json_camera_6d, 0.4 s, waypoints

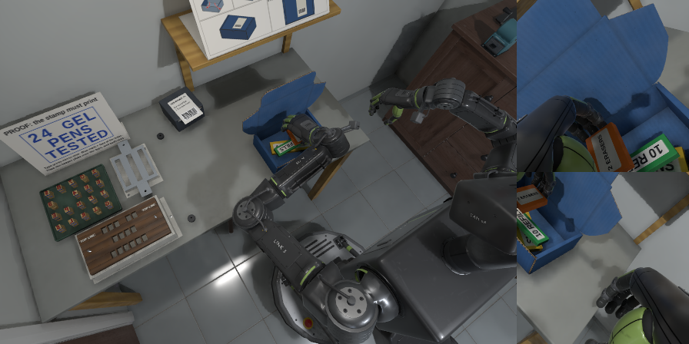R 409 -186 950, -5 40 91, -72 -65 24, 40, tips 15 19 125, 21 74 126, 4 74 126, -12 75 122, -28 77 110. L 134 -130 963, -16 23 96, 50 86 -12, 55, tips 15 -12 124, 21 -82 126, 4 -82 125, -12 -82 121, -28 -78 109. Base. Camera 1668, 6 -40 -91
{"right": {"position": [0.409, -0.186, 0.950], "rotation": [-0.692, 0.646, -0.323, -0.720, -0.649, 0.244], "gripper": 0.040, "thumb": [0.015, 0.019, 0.125], "index": [0.021, 0.074, 0.126], "middle": [0.004, 0.074, 0.126], "ring": [-0.012, 0.075, 0.122], "little": [-0.028, 0.077, 0.110]}, "left": {"position": [0.134, -0.130, 0.963], "rotation": [0.851, -0.463, 0.249, 0.502, 0.856, -0.122], "gripper": 0.055, "thumb": [0.015, -0.012, 0.124], "index": [0.021, -0.082, 0.126], "middle": [0.004, -0.082, 0.125], "ring": [-0.012, -0.082, 0.121], "little": [-0.028, -0.078, 0.109]}, "base": [0.000, 0.000, 0.000]}

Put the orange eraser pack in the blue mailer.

{"right": {"position": [0.409, -0.187, 0.950], "rotation": [-0.692, 0.646, -0.322, -0.720, -0.649, 0.244], "gripper": 0.040, "thumb": [0.015, 0.019, 0.124], "index": [0.021, 0.074, 0.126], "middle": [0.004, 0.075, 0.126], "ring": [-0.012, 0.075, 0.122], "little": [-0.028, 0.077, 0.110]}, "left": {"position": [0.128, -0.120, 1.000], "rotation": [0.850, -0.464, 0.252, 0.523, 0.801, -0.290], "gripper": 0.040, "thumb": [0.015, -0.035, 0.121], "index": [0.021, -0.070, 0.125], "middle": [0.004, -0.074, 0.124], "ring": [-0.012, -0.078, 0.121], "little": [-0.028, -0.078, 0.109]}, "base": [0.000, 0.000, 0.000]}
